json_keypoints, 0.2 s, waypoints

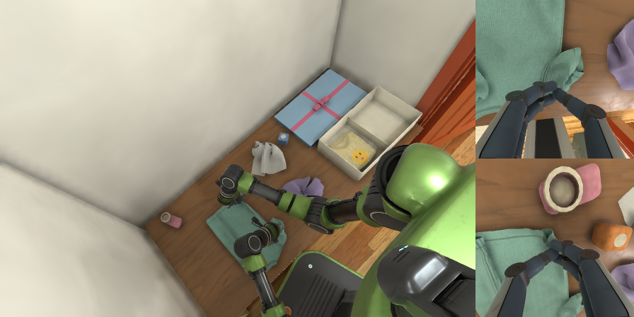R 553 -142 43, -5 -19 -98, -25 -95 20, 0, tips 0 -2 143, 12 1 146, -12 0 145. L 334 -95 59, -5 -18 -98, -29 -94 19, 0, tips 0 5 144, 12 -5 146, -12 -5 146. Base. Camera 185 80 1257, 35 -29 -89, -83 -54 -15
{"right": {"points": [559.0, -119.4, 160.2, 555.6, -132.8, 40.6, 550.6, -151.8, 44.5], "thumb": [0.0, -2.1, 142.9], "index": [11.5, 0.7, 145.7], "middle": [-11.5, 0.4, 145.5]}, "left": {"points": [340.7, -73.7, 176.6, 331.5, -104.7, 60.6, 337.3, -85.9, 56.9], "thumb": [0.0, 5.3, 144.2], "index": [11.5, -5.0, 145.8], "middle": [-11.5, -4.9, 145.8]}, "base": [0.0, 0.0, 0.000]}

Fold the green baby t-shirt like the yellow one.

{"right": {"points": [558.3, -120.8, 159.8, 555.4, -132.4, 40.0, 550.4, -151.4, 43.7], "thumb": [0.0, 15.2, 132.4], "index": [11.5, -15.2, 136.9], "middle": [-11.5, -15.0, 137.2]}, "left": {"points": [335.7, -95.2, 172.8, 323.9, -131.0, 56.6, 339.1, -87.3, 50.9], "thumb": [0.0, 24.0, 145.3], "index": [11.5, -21.5, 146.9], "middle": [-11.5, -23.0, 146.9]}, "base": [0.0, 0.2, 0.000]}
